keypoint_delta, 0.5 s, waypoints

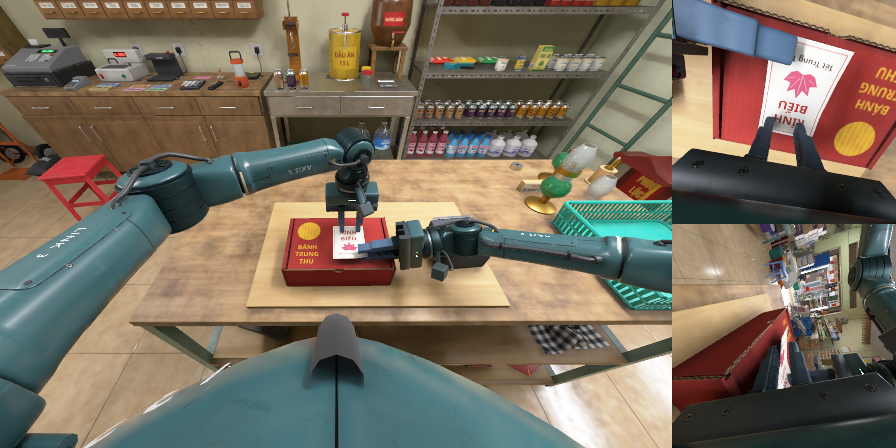R 62 407 308, -98 21 -1, -21 -98 0, 15. L 35 416 392, 1 100 1, -100 1 -1, 29. Base. Head 0 46. Camera 515, 0 72 69, 100 0 0

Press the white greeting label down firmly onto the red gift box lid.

R543480495 L499504501506500498497500498 B500500500
